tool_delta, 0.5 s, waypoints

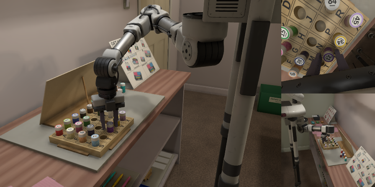R -121 459 780, 0 100 0, 94 0 35, 36. Base. Camera 525, 0 39 92, 100 1 0

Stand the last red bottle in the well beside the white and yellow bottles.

R528511460499500501500 B500500500
